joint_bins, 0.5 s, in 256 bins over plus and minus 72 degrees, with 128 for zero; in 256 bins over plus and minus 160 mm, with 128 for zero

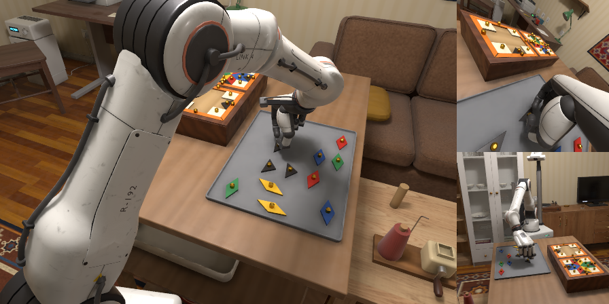R joints 36 30 91 30 49 -90, 658 -291 27, -1 0 -100, 97 23 -1, 5, tips 25 47 155, 25 86 157, 9 62 105, -14 57 94, -30 56 84. Torso joints 342. Base. Camera -87 -218 578, 77 8 -63, 13 -99 3

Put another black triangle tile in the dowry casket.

128 128 129 129 127 127 10 128 128 128 128 128 128 128 128 128 128 128 128 128 128 128 128 128 128 128
